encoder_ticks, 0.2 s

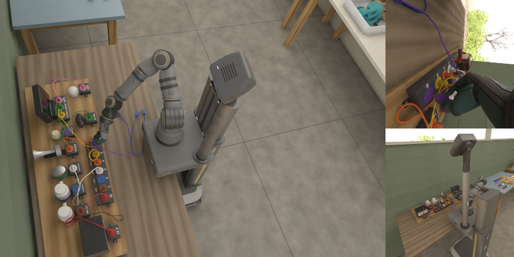R joints 100 54 67 134 18 21 -166, 418 -60 87, 69 -1 -72, 2 100 0, 3, tips 14 28 104, 14 50 105, 5 38 52. Torso joints 578. Base. Camera 423 656 1556, -30 -40 -87, -93 32 17
3181,2666,2810,3567,2253,2284,158,3,14,28,104,14,50,105,5,38,52,578,0,0,2048

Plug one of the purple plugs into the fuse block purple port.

3178,2672,2807,3567,2242,2280,165,0,17,43,99,16,36,100,5,37,53,578,0,0,2048
